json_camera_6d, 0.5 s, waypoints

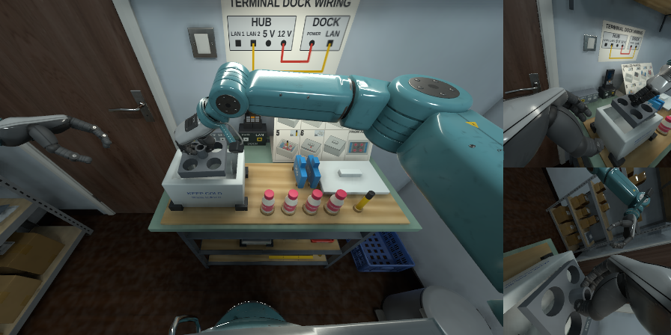R -141 -50 465, -2 31 95, -100 7 -4, 22, tips 15 28 124, 21 65 125, 5 65 125. L -379 -43 407, 70 55 45, -14 73 -67, 46, tips 15 -16 124, 21 -77 125, 4 -77 125. Base. Head -3 47. Camera 524, 0 -68 -73
{"right": {"position": [-0.141, -0.050, 0.465], "rotation": [0.080, 0.948, -0.309, -0.997, 0.070, -0.045], "gripper": 0.022, "thumb": [0.015, 0.028, 0.124], "index": [0.021, 0.065, 0.125], "middle": [0.005, 0.065, 0.125]}, "left": {"position": [-0.379, -0.043, 0.407], "rotation": [0.701, -0.407, -0.586, -0.141, 0.726, -0.673], "gripper": 0.046, "thumb": [0.015, -0.016, 0.124], "index": [0.021, -0.077, 0.125], "middle": [0.004, -0.077, 0.125]}, "base": [0.000, 0.000, 0.000], "head": [-0.052, 0.820]}

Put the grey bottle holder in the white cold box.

{"right": {"position": [-0.142, -0.011, 0.519], "rotation": [0.041, 0.909, -0.415, -0.999, 0.026, -0.042], "gripper": 0.007, "thumb": [0.016, 0.039, 0.120], "index": [0.021, 0.058, 0.123], "middle": [0.004, 0.061, 0.123]}, "left": {"position": [-0.379, -0.043, 0.407], "rotation": [0.701, -0.407, -0.586, -0.141, 0.726, -0.673], "gripper": 0.046, "thumb": [0.015, -0.016, 0.124], "index": [0.021, -0.077, 0.125], "middle": [0.004, -0.077, 0.125]}, "base": [0.000, 0.000, 0.000], "head": [-0.053, 0.820]}
